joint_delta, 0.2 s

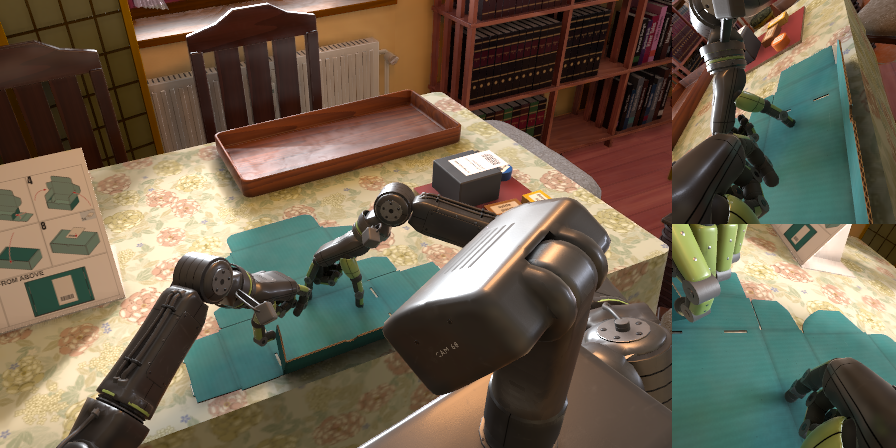R joints 66 40 -59 85 85 -66 1, 550 -130 768, -16 19 -97, 76 66 0, 59, tips 14 -5 124, 15 95 126, 6 44 74, -10 41 66, -21 39 60. L joints 72 29 -62 95 86 -69 -15, 487 3 819, 2 -8 -100, -26 96 -9, 29, tips 16 -16 107, 16 -77 107, 6 -44 74, -10 -40 66, -21 -39 59. Torso joints 230. Base. Camera -176 300 1544, 69 -43 -58, -55 -83 -5

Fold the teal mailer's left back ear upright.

R492496491491498496496501t499501500i500503499m500500499r500500500l500500500 L506522504457523505465499t501500500i500500500m500501499r500500500l501501500 T499 B500500500
